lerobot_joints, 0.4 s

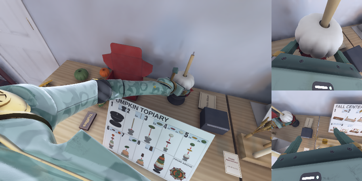R joints 89 61 -76 84 -104 72 -34, 598 -347 1211, 53 36 -76, 57 -82 0, 110. L joints 51 18 -70 62 15 -35 -113, 661 102 923, 81 -22 -55, -26 -97 0, 108. Torso joints 443. Base. Head 33 50. Camera 99 41 1476, 54 35 -76, 54 -84 0
{"right_j1.pos": 89.0, "right_j2.pos": 61.2, "right_j3.pos": -75.7, "right_j4.pos": 83.9, "right_j5.pos": -104.3, "right_j6.pos": 72.2, "right_j7.pos": -34.0, "right_grip.pos": 100, "left_j1.pos": 50.9, "left_j2.pos": 18.1, "left_j3.pos": -70.1, "left_j4.pos": 61.8, "left_j5.pos": 14.8, "left_j6.pos": -35.2, "left_j7.pos": -112.9, "left_grip.pos": 98, "t1.pos": 443.3, "forward.pos": 0.0, "left.pos": 0.0, "turn_left.pos": 0.0, "pan.pos": 33.0, "tilt.pos": 49.9}

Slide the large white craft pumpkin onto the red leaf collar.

{"right_j1.pos": 89.0, "right_j2.pos": 61.0, "right_j3.pos": -75.7, "right_j4.pos": 83.6, "right_j5.pos": -104.2, "right_j6.pos": 72.2, "right_j7.pos": -34.1, "right_grip.pos": 100, "left_j1.pos": 50.6, "left_j2.pos": 16.9, "left_j3.pos": -70.0, "left_j4.pos": 59.0, "left_j5.pos": 12.9, "left_j6.pos": -33.5, "left_j7.pos": -112.6, "left_grip.pos": 89, "t1.pos": 443.2, "forward.pos": 0.1, "left.pos": -0.1, "turn_left.pos": 0.0, "pan.pos": 32.9, "tilt.pos": 49.9}
